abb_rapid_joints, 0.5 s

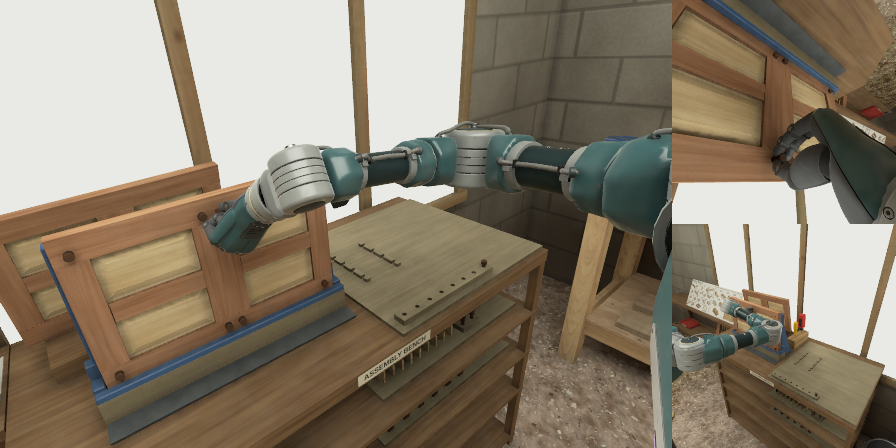R joints 82 35 -80 106 30 -76 -79, 675 -81 317, 96 -27 4, 15 38 -91, 4, tips 15 38 124, 23 55 125, 6 58 124, -10 43 55, -22 42 51. Torso joints 709. Base. Camera 174 297 567, 53 -73 -43, -83 -55 -8
MoveAbsJ [82.0,35.1,-79.6,106.0,29.8,-76.4,-79.1], vmax, fine, tool0;
g_MoveTo 3.7;
Set_thumb [14.7,37.7,123.6];
Set_index [22.9,55.3,124.7];
Set_middle [5.8,57.5,124.0];
Set_ring [-9.9,43.1,55.5];
Set_little [-22.0,41.7,50.6];
Set_torso [708.8];
Set_base [0.0,0.0,0.0];

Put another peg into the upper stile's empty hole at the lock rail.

MoveAbsJ [82.1,35.0,-79.5,105.0,29.9,-75.7,-79.6], vmax, fine, tool0;
g_MoveTo 0.0;
Set_thumb [15.8,42.7,121.5];
Set_index [22.9,52.3,123.7];
Set_middle [5.7,54.5,123.0];
Set_ring [-10.0,43.3,55.1];
Set_little [-21.4,41.2,51.2];
Set_base [0.1,0.0,0.0];
